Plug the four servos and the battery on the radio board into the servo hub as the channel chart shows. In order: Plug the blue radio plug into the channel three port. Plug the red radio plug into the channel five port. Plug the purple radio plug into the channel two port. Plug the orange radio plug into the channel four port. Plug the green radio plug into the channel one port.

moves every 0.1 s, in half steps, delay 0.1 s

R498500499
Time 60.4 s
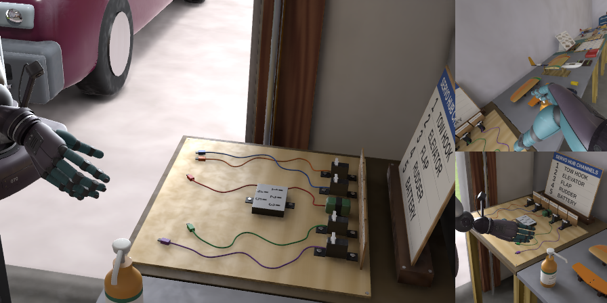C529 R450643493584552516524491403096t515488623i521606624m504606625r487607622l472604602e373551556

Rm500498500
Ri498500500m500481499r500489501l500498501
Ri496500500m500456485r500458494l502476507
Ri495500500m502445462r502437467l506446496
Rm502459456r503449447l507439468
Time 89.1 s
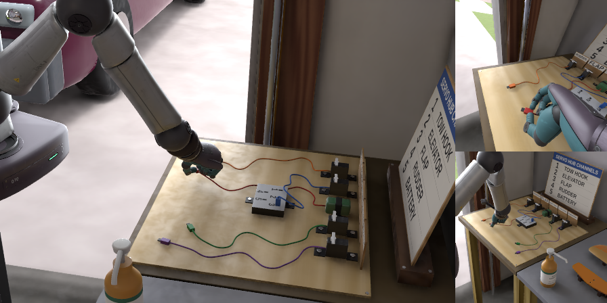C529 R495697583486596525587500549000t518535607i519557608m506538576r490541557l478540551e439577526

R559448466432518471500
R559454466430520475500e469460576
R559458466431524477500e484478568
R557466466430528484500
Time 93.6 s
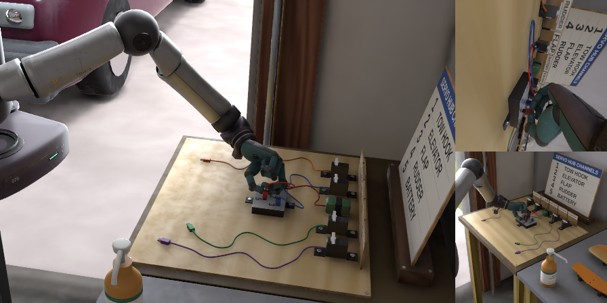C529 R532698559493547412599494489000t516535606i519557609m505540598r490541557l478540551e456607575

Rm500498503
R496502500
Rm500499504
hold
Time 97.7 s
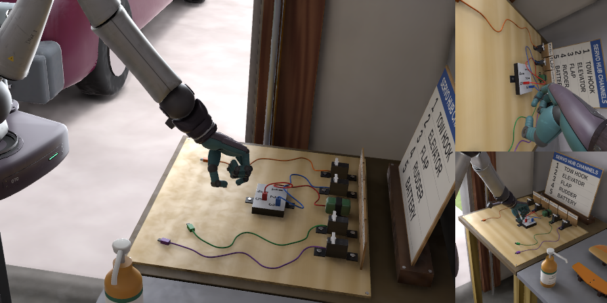C529 R510686545516591462584508554011t518528606i517566608m506544574r490540566l479539560e427565535

R445504449557460539500
R442510445555460542500
R437514438553460546500
R429522432549460551500
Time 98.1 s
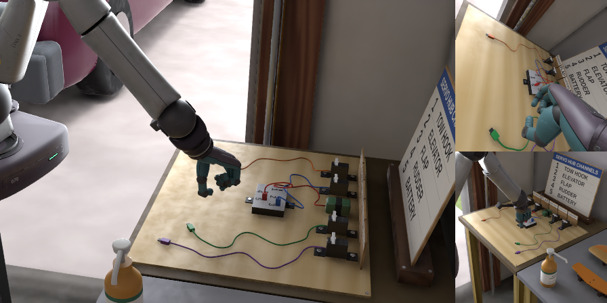C529 R501688539501600493568504573011t518528606i517566608m506544574r490540566l479539560e428568525

R423526425546460552500
R418534422541460553500
R416538421534460553500
R422542426528464547500
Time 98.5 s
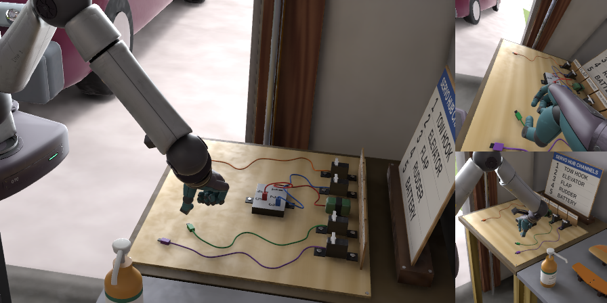C529 R487692528470594515548501588011t518528606i517566608m506544574r490540566l479539560e436579514

R431544437521470539500
R449544455513480529500e540566473
R467544473507488517500
R484532488
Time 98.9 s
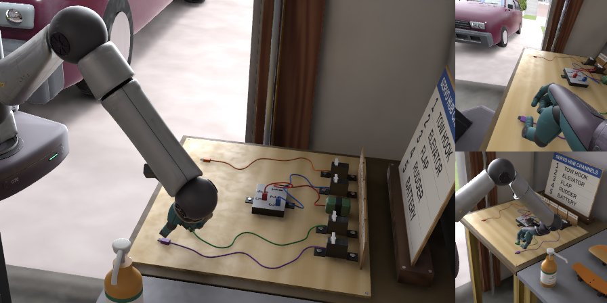C529 R478698520453586519536500593011t518528606i517566608m506544574r490540566l479539560e443590508

hold
R496506498499498502500
hold
hold
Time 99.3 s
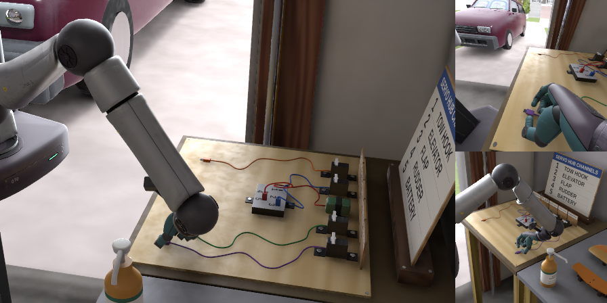C529 R476701519450585518534500594011t518528606i517566608m506544574r490540566l479539560e444592507

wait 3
R499500502
hold
hold
R502516510500502500500
R505530518
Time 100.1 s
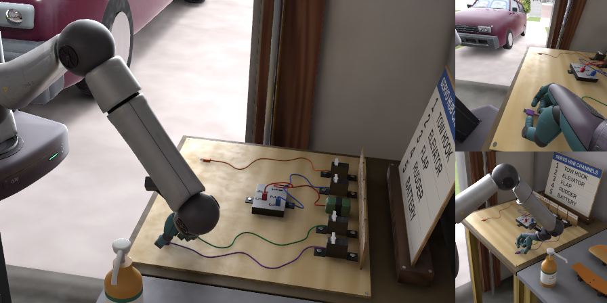C529 R477702519450585518534500594011t518528606i517566608m506544574r490540566l479539560e444593507

R506542521
R503540513
R499528506
hold
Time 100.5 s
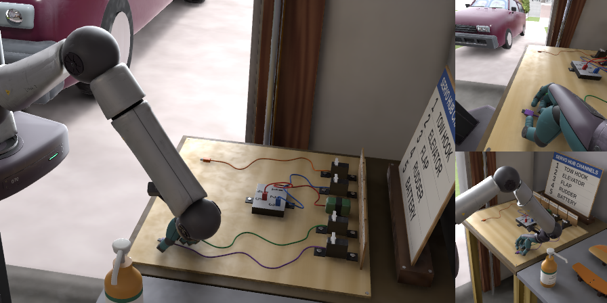C529 R477708522450584518535500594011t518528606i518565607m506544574r490540566l479539560e447597507

hold
hold
Rt499505501i500496501
hold
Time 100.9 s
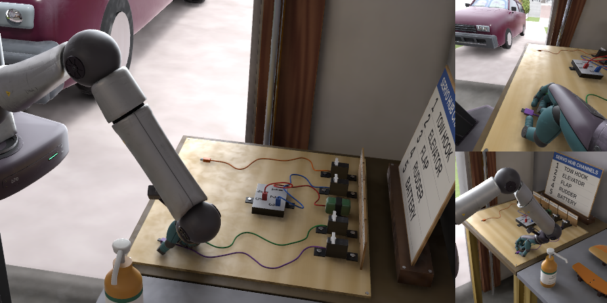C529 R478708522450585519535500594010t518529606i518565607m506544574r490540566l479539560e447597507

Ri500496501
R496506498t499502500i500495500
hold
Rt499502500i500495500
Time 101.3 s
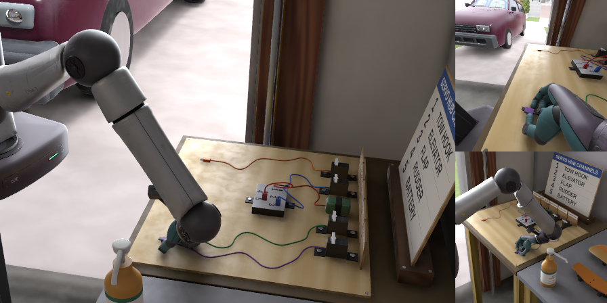C529 R478708522450585519535500594003t519533606i518559607m506544574r490540566l479539560e447597507

Rt499503500i500496501
Rt500505497i501495497m500500499r500500499l500500499
Rt501512493i503489493m500500497r500500497l500500497
Rt502518488i504483488
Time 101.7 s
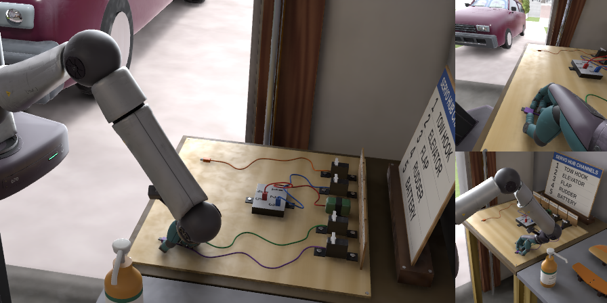C529 R478708522450585518535500594001t519535605i520557607m506544573r490540565l479539559e447597507

Rt501519489i502482488m500500497r500500497l501500497
Rm500500497r500500497
Ri503481488m500500497r500500497l501501498
Rm500500497r500500497l500501498
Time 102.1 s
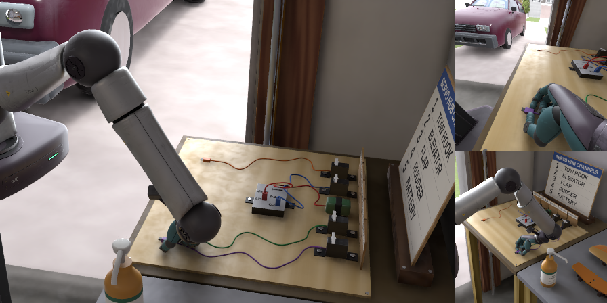C529 R478708522450585519535500594001t518535606i519558608m506544569r490540562l479540555e447597507

Rm500500497l500500498
Rt502519488m500500497r500501497l500500498
hold
Rm499497503l500501498
Rm499498505r500500499
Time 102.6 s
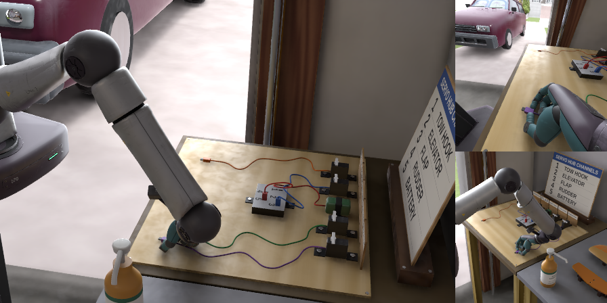C529 R478708522450585519535500594000t518535606i518558608m506543566r490541558l478540553e447597507

Rm500498505
Rm500498505
Rm500498504
Rm500498504
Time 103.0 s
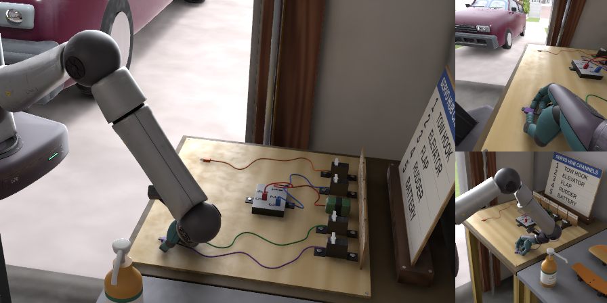C529 R478708522450585519535500594000t518535606i518558608m506539573r490541557l478541552e447597507

Rm500498504
hold
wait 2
R497490496
R500472500497502496500
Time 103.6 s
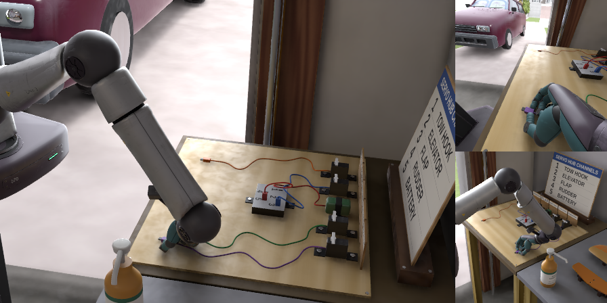C529 R478708522450585519535500594000t518535606i518558608m506537576r490541557l478541552e447597507

R518452513494506486500
R539436530487508471500
R563430549478514458500
R580434559470520447500e449404559
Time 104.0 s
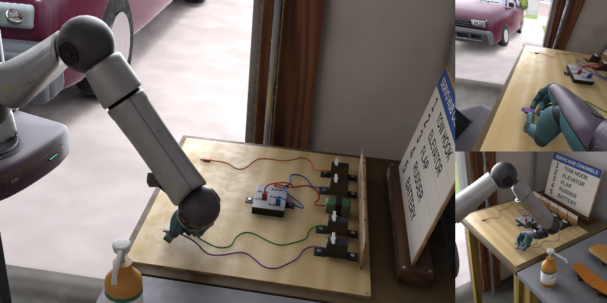C529 R485699526464592514539501592000t518535606i518558608m506537576r490541557l478541552e442588510

R585440562466526443500e445406567
R585448562460528440500
R580456559457532441500
R575464557455532442500
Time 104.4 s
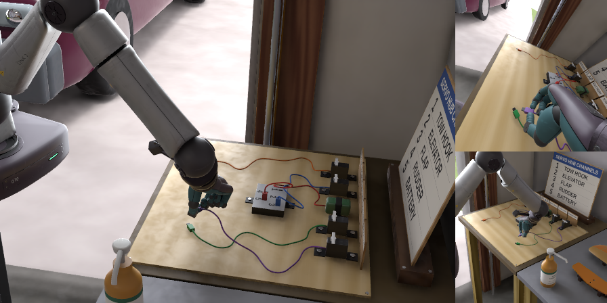C529 R498692534491600499552505585000t518535606i518558608m506537576r490541557l478541552e434574521

R568472551452534448500
R562478546449536450500
R557482543446538456500
R555486542445540458500
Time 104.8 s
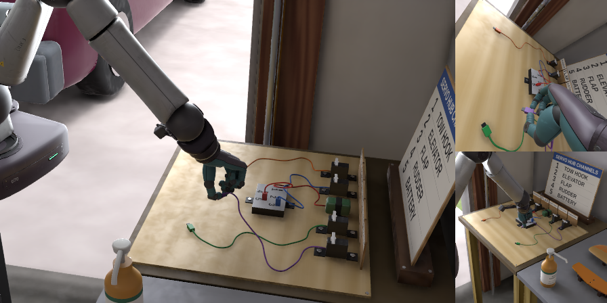C529 R510688541515595473569510572000t518535606i518558608m506537576r490541557l478541552e429568530

R553490542443542461500e525506621
R553492542443544466500e536522640
R555494542443548470500e544540646
R555498542444550473500e553560637
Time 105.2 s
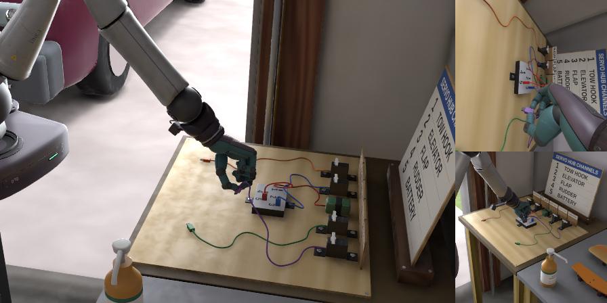C529 R520686547521576439587513547000t518535606i518558608m506537576r490541557l478541552e434569549

R558502544445554475500e563582627
R563508549449558477500
R571512555456560476500
R575518561465560476500
